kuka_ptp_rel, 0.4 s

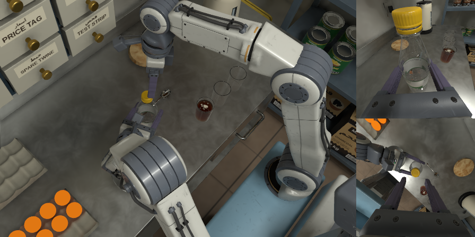R joints -14 17 80 3 81 151, 696 -64 1189, 2 6 -100, 68 -73 -3, 52. L joints -9 33 126 113 55 21, 710 -71 1023, 37 -83 -42, -91 -41 0, 61. Torso joints 731. Camera 365 294 1929, 26 -39 -88, -74 -67 8

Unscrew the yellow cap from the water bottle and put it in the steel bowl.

R: PTP_REL {A1 -1.19, A2 1.38, A3 -0.46, A4 -1.28, A5 -0.13, A6 0.29}
L: GRIP(51.1)
